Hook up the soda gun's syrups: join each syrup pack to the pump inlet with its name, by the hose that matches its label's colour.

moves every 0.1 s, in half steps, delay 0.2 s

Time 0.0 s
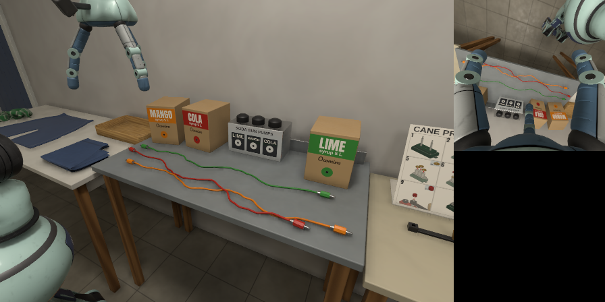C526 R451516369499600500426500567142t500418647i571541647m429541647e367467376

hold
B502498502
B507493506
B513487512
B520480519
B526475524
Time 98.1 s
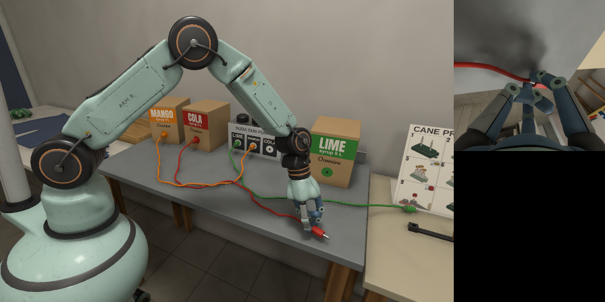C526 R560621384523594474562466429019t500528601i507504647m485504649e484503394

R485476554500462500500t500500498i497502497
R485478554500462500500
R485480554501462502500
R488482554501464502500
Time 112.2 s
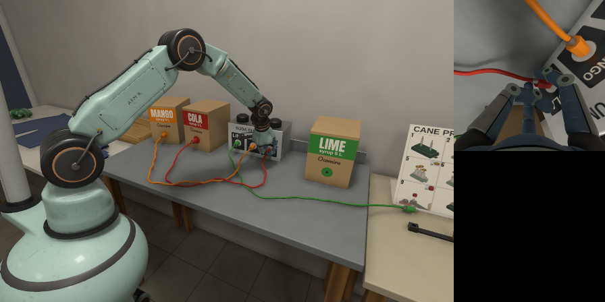C526 R541616483516594530545466583025t500528600i516508647m485507647e473508423

Rt500500501i496498499m507497498
Ri494498497m510496497
Rt500501502i491497496m512496495
Rt500501502i489496494m514495494
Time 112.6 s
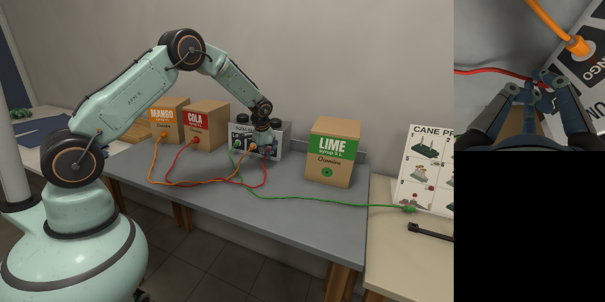C526 R541616483516594530545466583019t500527600i511506648m489506648e473508423

Ri486496492m514496492
Ri484496492
hold
hold
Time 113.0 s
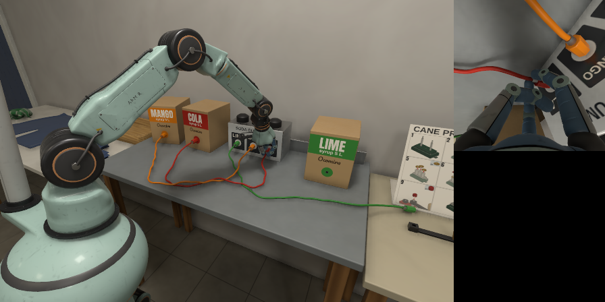C526 R541616483516594530545466583018t500528602i512505648m490505648e473508423

R500496503t500500499i495500498m503500498
R500494507i493500498m504500498
R504492512t500500501i491500496m506501497
R506492518t500500501i489501496m510502496
R508494521i488504496m513505496
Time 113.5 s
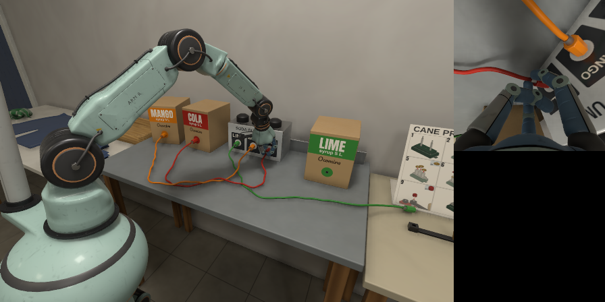C526 R541616484516594530545466583019t500529601i511504647m488504647e472508423

R510498523i487508496m516509496
R512498523
R512498523i498508501m504508501
R511498522t500500499i496514502m506514502
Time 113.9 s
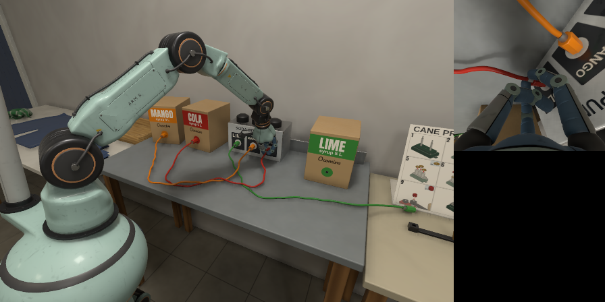C526 R542615486516594529545467583017t500529603i510499646m489499645e473510424

R508498517i495519502m507517502
Ri497519503m506518503
Ri497520503m505519502
R506500515t500500501i498520503m504519502
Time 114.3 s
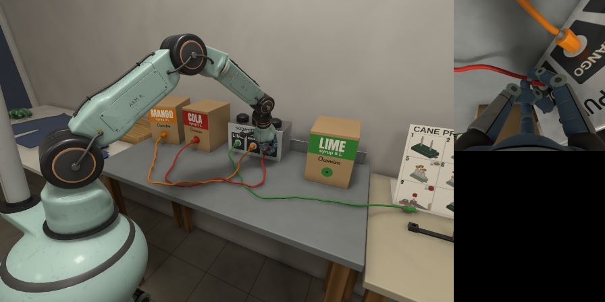C526 R542614487516594529545467583018t500529602i511499646m489498646e473511425

R501500504
R496500495
R494500492
R494500492
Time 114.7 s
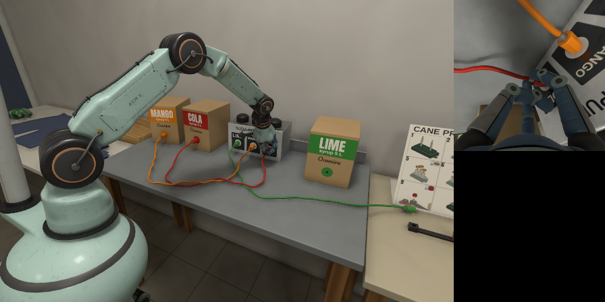C526 R542615486516594529545467583019t500529602i510504648m488503648e473510424

R498500497i496493496m507495495
R498498501t500500499i494485493m509489492
Ri493480491m509489493
Ri491483490
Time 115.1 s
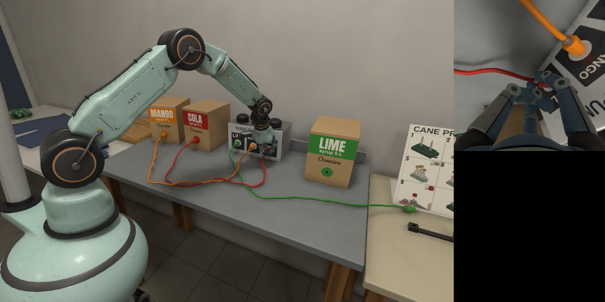C526 R541615484516594530545466583022t500528603i511509648m488509649e472508423

Ri496496497m509494494
Rt500500501i500506503m509493494
Ri505511504m501498496
Ri508513504m498500497
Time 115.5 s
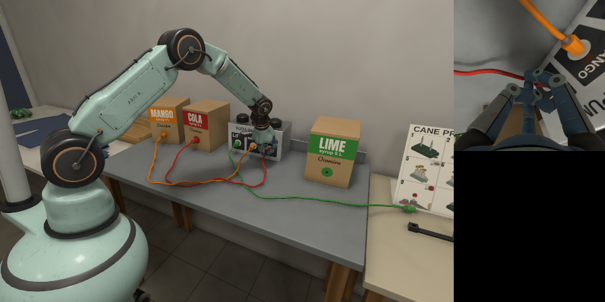C526 R541615484516594530545466582017t500529602i507495642m488505647e472508423

Rm495501497
Rm497503501
hold
Rt500500499m500503503
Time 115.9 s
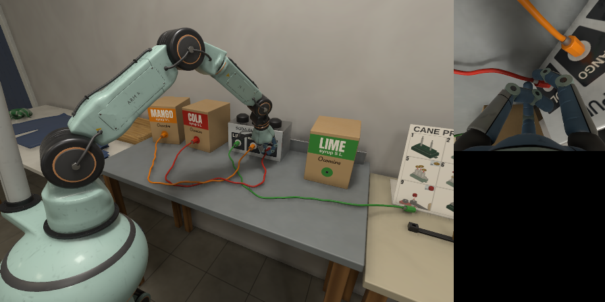C526 R540615484516594530545466583022t500529603i513506646m487505644e472507423

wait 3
Rt500500501
hold
hold
R500488493
R499474486500502500500
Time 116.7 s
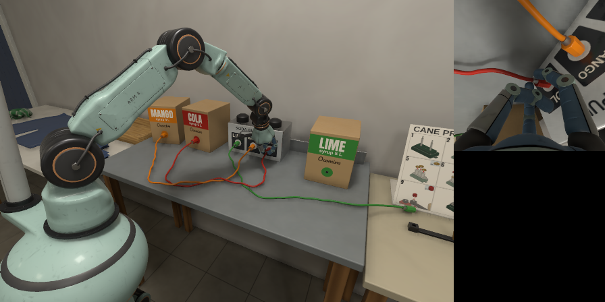C526 R540615484516594530545466583026t500529602i515508647m485508647e472507423

R508464467500508500500
R519460448500516500500
R537464430500524500500
R553470418500530500500
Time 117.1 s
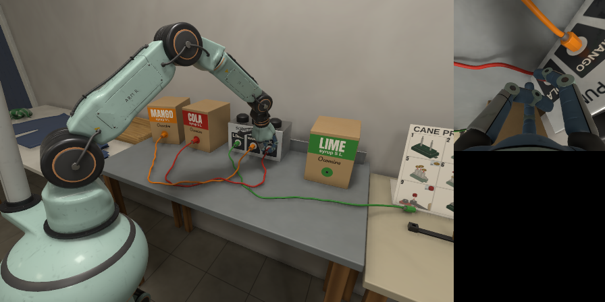C526 R541610480517594530547466581026t500529603i515508647m485508647e471504421

R560480410500534500500
R562486409500536500500
R562490409500536500500
R563492410498536501500
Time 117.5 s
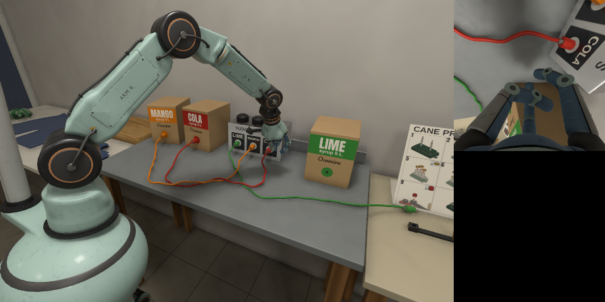C526 R551603463523594526563465570026t500529603i515508647m485509647e472499413

R564494412498536501500
R565496414499536498500
R568500417499536498500
R574502422500536500500
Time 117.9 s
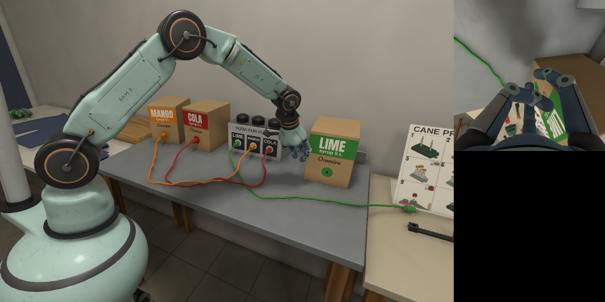C526 R565601443528594519580466550026t500529603i515508647m485509647e477500406

R579504426500538500500
R582508429499538498500
R581512434499536498500
R576514438499534498500
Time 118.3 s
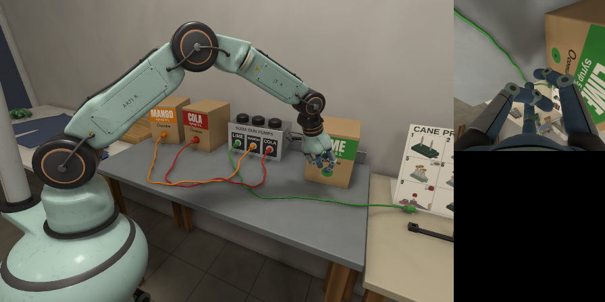C526 R582602425532594510591466526026t500529603i515508647m485509647e485507400

R557512452500526497500
R536510471502518499500
R519504486500510500500
R510502493499504498500
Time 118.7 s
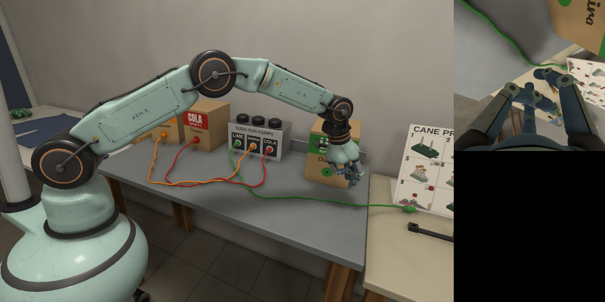C526 R597604412534594501594466503026t500529603i515508647m485509647e494520396

R505500496
hold
hold
hold
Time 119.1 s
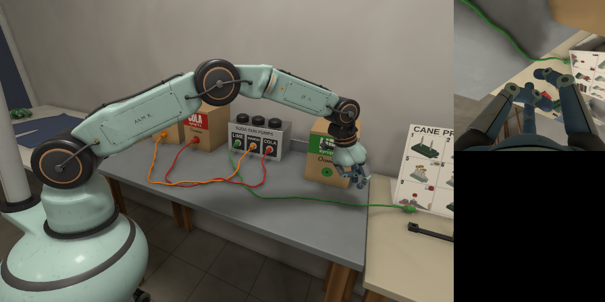C526 R600605410534594500594466498026t500529603i515508647m485509647e496524395

hold
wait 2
B500496500
B500489500
B500482500
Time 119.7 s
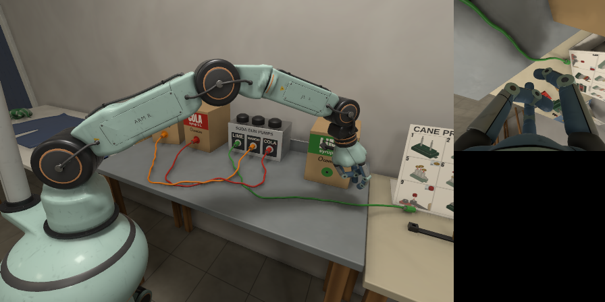C526 R600605410535594500594465499026t500529603i515508647m485509647e496524395

R505504496 B500476500
B500471500
B500469499
B500467499
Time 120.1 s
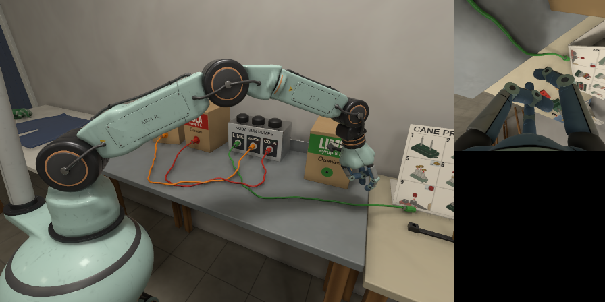C526 R606605406535594500594465499026t500529603i515508647m485509647e502524391

B500468500
B500472500
B500477500
B500484500
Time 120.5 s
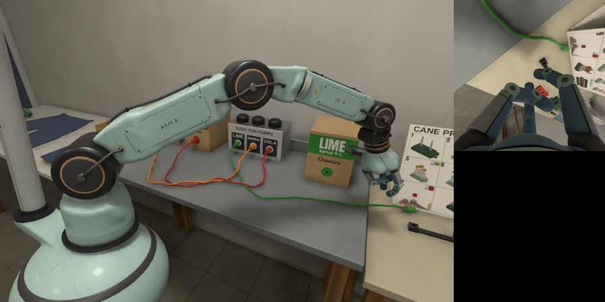C526 R619605399534594500594466499026t500529603i515508647m485509647e514524385

B500491500
hold
hold
hold
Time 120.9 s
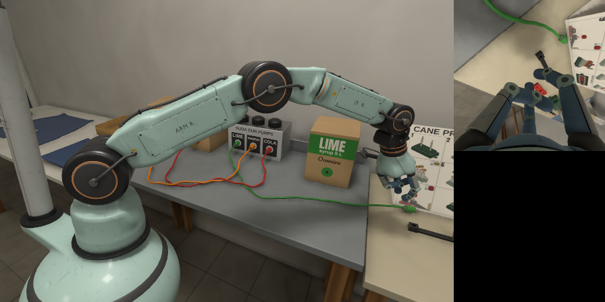C526 R625605395534594500594466498026t500529603i515508647m485509647e521524381

hold
hold
R499506508500494503500
R497512520499488506500
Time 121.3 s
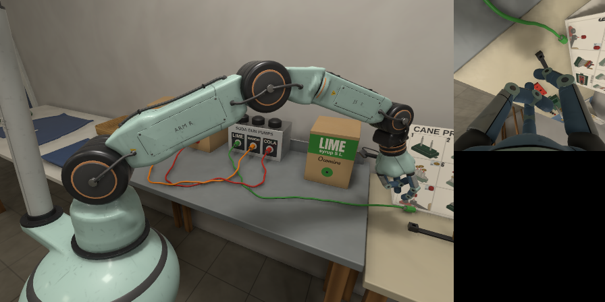C526 R625605396535594500594465498026t500529603i515508647m485509647e521524381

R498522537499480508500
R497530550498474511500
R495536554497470512500
R496532551498470511500
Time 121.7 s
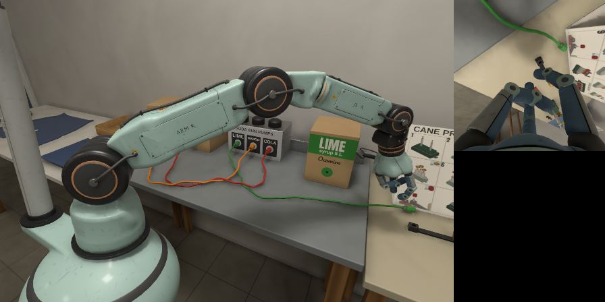C526 R625607400531595502595469507026t500529603i515508647m485509647e522528382

R499524538500478510500
R500516523500486507500
R498508511
R499502506500498500500
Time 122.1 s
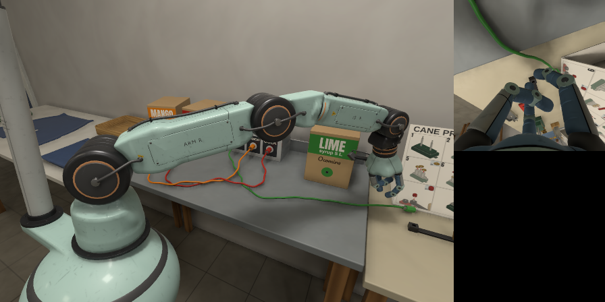C526 R623614410522597505594477525026t500529603i515508647m485509647e526545385

R500500503500498500500
hold
hold
hold
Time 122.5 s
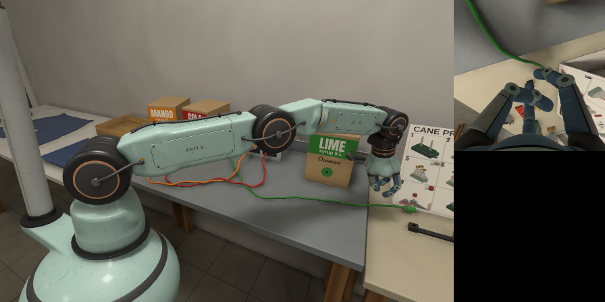C526 R623615412520598506593479530026t500529603i515508647m485509647e527550385

hold
R501514502
R502530503
R502548503
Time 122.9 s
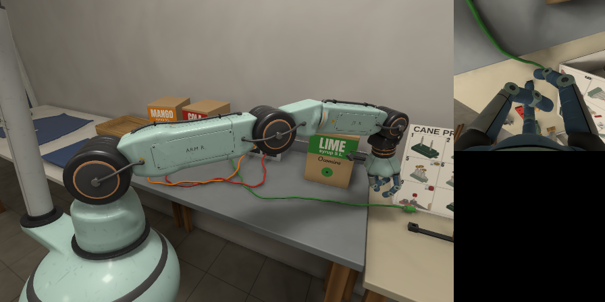C526 R623615412520598507593479530026t500529603i515508647m485509647e527550385

R502554503e502558499
R501550502e502556499
R498540501e501522502
R498526501e500496503
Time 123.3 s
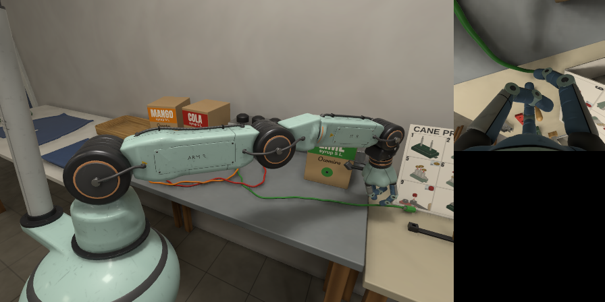C526 R624624413520598506593479530026t500529603i515508647m485509647e528559385

R497514500
R500506500
hold
hold
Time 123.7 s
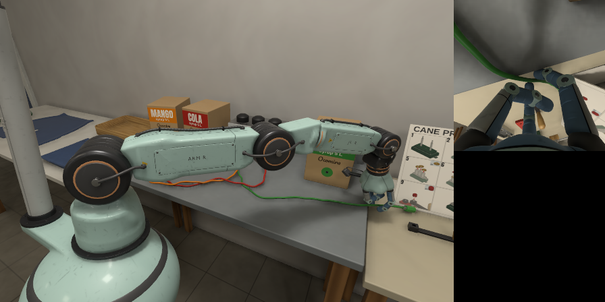C526 R623631413520598507593479530026t500529603i515508647m485509647e528561386

hold
hold
Ri491496499m509495499
hold
Ri492496499m508495499
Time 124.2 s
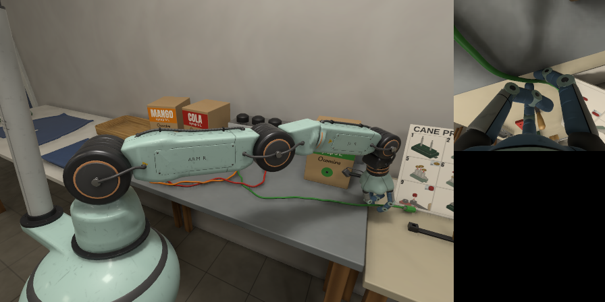C526 R623631413520598507593479530026t500529603i515508647m485508647e528562386

hold
Ri495498498
Rm504499498
hold
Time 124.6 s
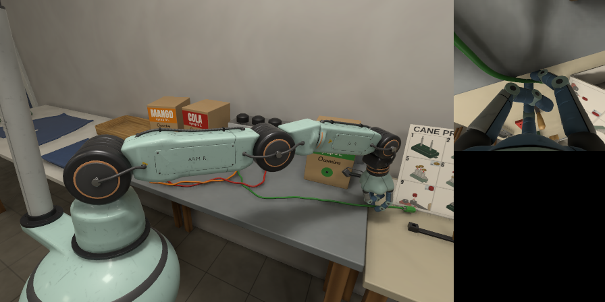C526 R623631413520598507593479530017t500529603i510505647m491504647e528562386

Rt500499498
Rt500499497
hold
hold
hold
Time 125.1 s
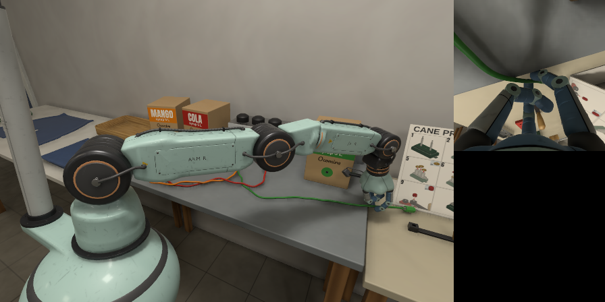C526 R623631413520598507593479530016t500528600i510504647m491504647e528562386

R496496498t500500501
R489490496500502497500
R478482494501502494500t500501502
R468478491501502494500t500501502
R464474489501504494500i494498497
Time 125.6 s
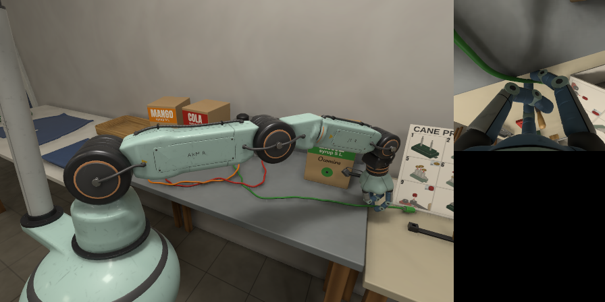C526 R623631413520598507593479530016t500528600i510504647m491504647e527553386

R460472487502504493500t500499498i492495495
R453466488502504493500i490492493
R451458484502504493500i494496497
R447452480503504490500i496499499
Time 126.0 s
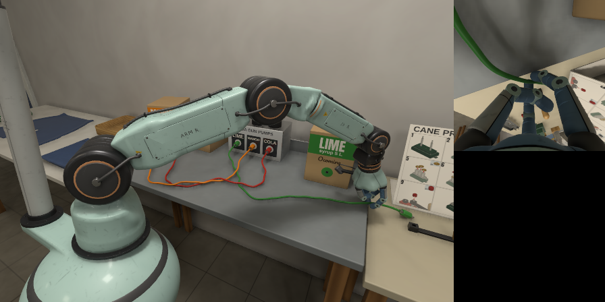C526 R616625410526596508592473527016t500528602i509505647m490504647e522530387

R446446478502504489500i497500499
R446448478503502490500i497500499
R453454480503502490500t500501502
R466466485
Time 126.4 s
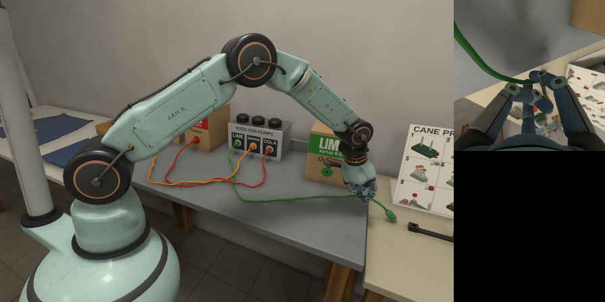C526 R605614406534594509590465524015t500527600i508503647m490503647e512509385

R478480491500502497500t500501502
R489490496
Rt500499498
R500498500
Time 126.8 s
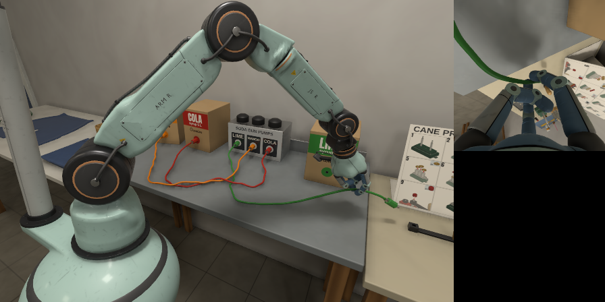C526 R597607403539592510589460523016t500528602i508503647m490503647e504498383

hold
hold
hold
hold
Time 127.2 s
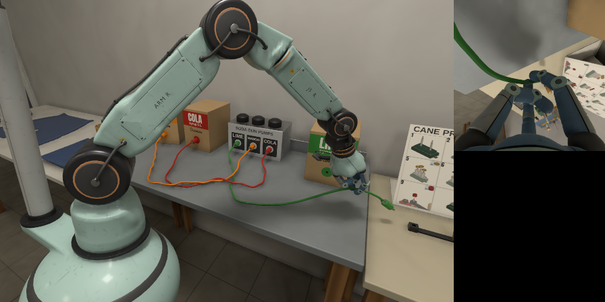C526 R596606403539591510589459522015t500528600i508503647m490503647e503498383

Rt500501501
Rt500501502
hold
hold
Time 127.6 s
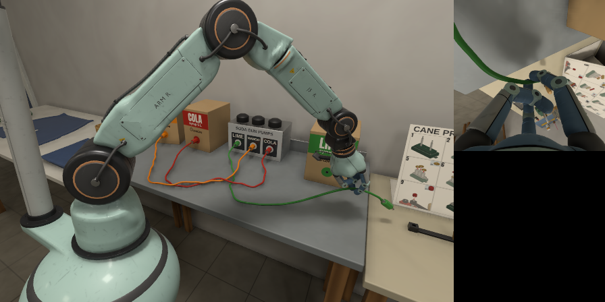C526 R596606403539591510589460522015t500528600i508503647m490503647e503498383

Rt500499498
hold
hold
hold
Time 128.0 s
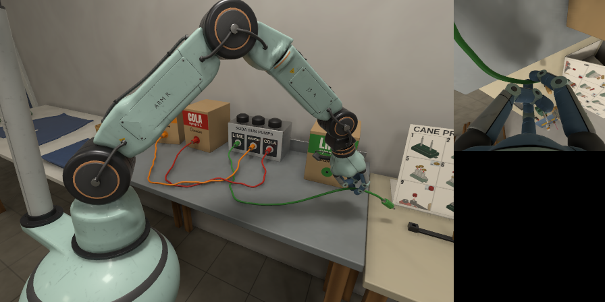C526 R596606403539591510589460522016t500528601i508503647m490503647e503498383

hold
Rt500501501
R497500500
R487500500t500501502
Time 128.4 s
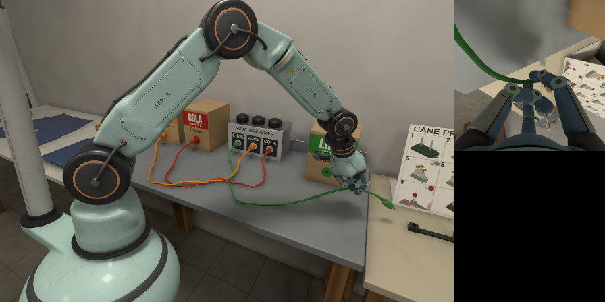C526 R596606403539591510589460522015t500527600i508503647m490503647e503498383

R474500502
R451502504
R434504505t500499498
R426510505
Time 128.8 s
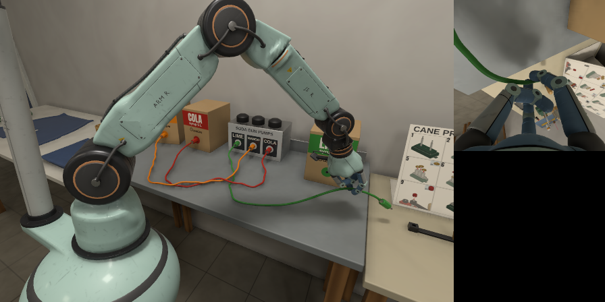C526 R593606403539591510589460522016t500528602i508503647m490503647e502496384

R428516507
R435526506500500503500
R443534508
R450542507499500506500t500500501
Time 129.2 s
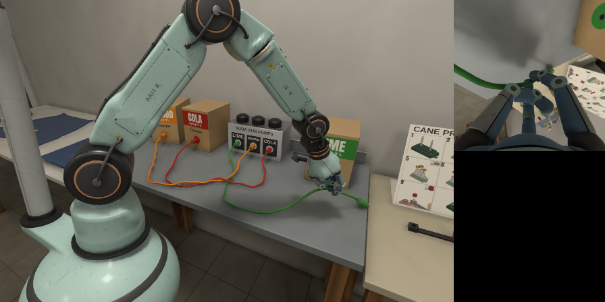C526 R580608404540591510589459522015t500528600i508503647m490503647e494490385

R453544508499500506500
R456540505498500504500t500501502
R461536504498500504500
R464532505499500506500
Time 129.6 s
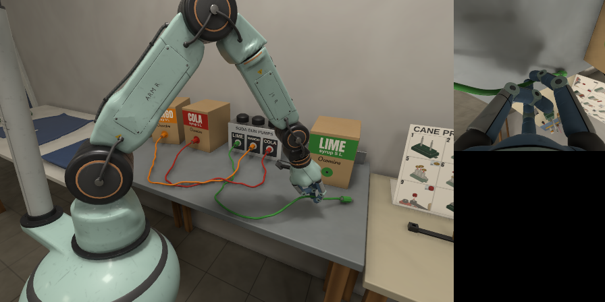C526 R568616406537592509590462522015t500528600i509504647m490503647e493490387

R469528506t500499498
R475522504500500503500
R484514502
R491508502
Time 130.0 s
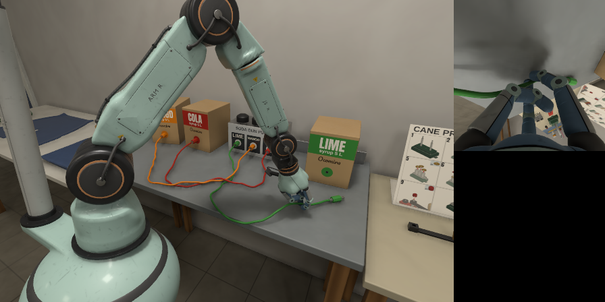C526 R559624407534594509591465523016t500528602i508504647m490503647e494492390

R496504501
Rt500501501
R500500500
Rt500501502
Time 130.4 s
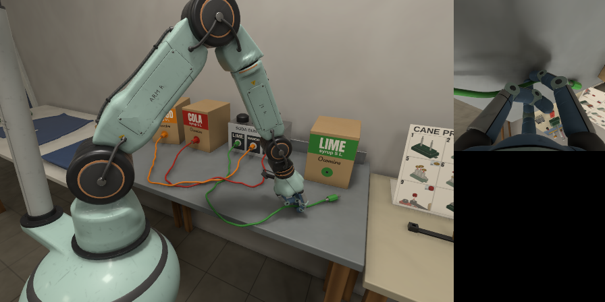C526 R556627407534594508591465523015t500527600i508504647m490503647e494492390

hold
hold
Rt500499498
Ri507505500m495505500
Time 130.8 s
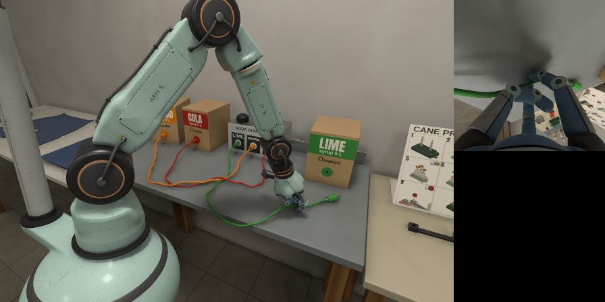C526 R556627407534594508591465523016t500528602i508504647m490503647e494492391

hold
Ri506504500
hold
hold
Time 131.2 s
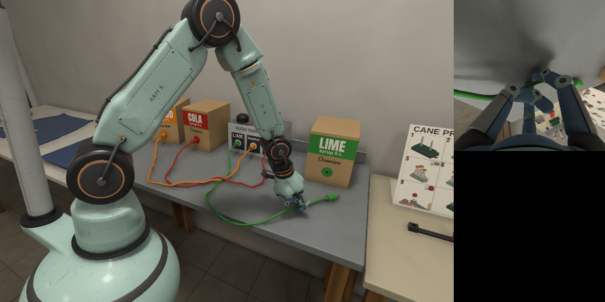C526 R556627407534594508591465523023t500528600i513507646m487507647e494492390

Rt500501501
Rt500501502
hold
hold
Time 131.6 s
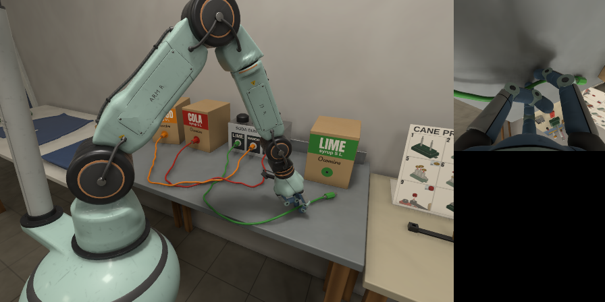C526 R556627407534594508591465523025t500528601i515508647m485508647e494492390

hold
Ri508505500m493504499
Rm489507502
Rm488507502
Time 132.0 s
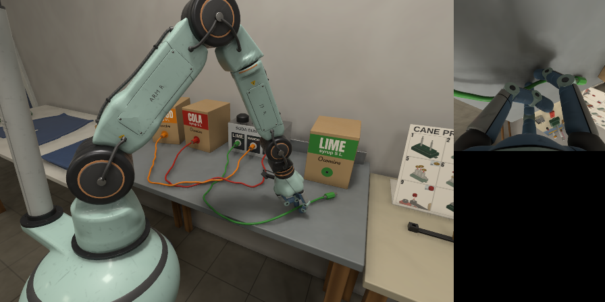C526 R556627407534594508591465523026t500529602i515509647m485508647e494492390

Rm487508502
Rm488507501
Rm488507500
Rm488507499
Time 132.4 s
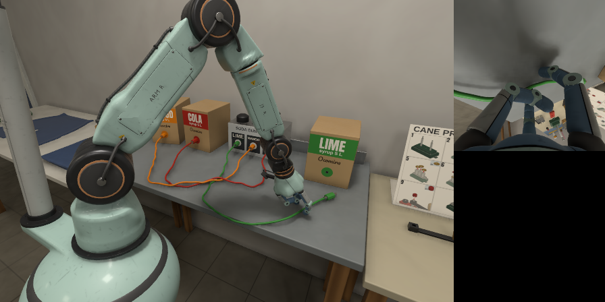C526 R556627407534594508591465523043t500529602i523513647m470517649e494492390

Rm489507499
Rm489507498
Rm490506498
hold
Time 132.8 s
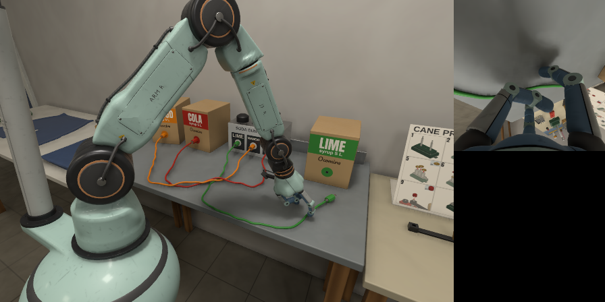C526 R556627407534594508591465523053t500529602i523513647m458524648e494492390

hold
R497488500
R494472499
R494454499500498500500
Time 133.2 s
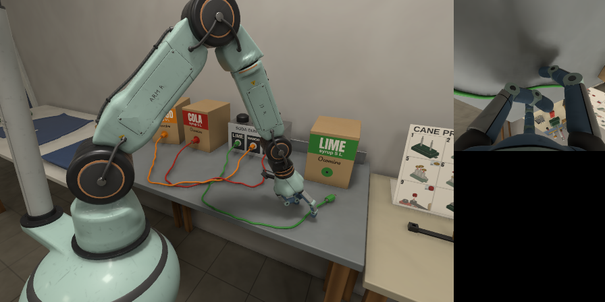C526 R556626407534594508591465523060t500529602i523513647m449530647e494492390

R500438500498494501500
R521434502498488501500
R545438506500480500500
R568452511500472500500
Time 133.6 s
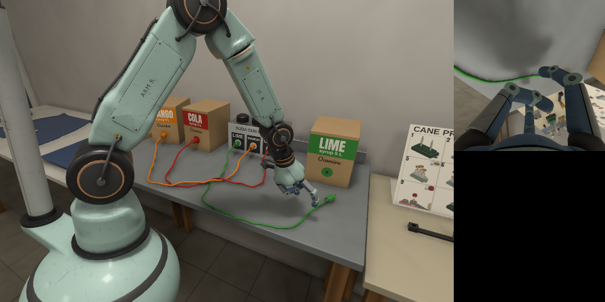C526 R556615407533594509590466526060t500529602i523513647m448530646e488486388

R581464514500468500500
R584482515500466500500
R577496512500470500500
R557502510500478500500
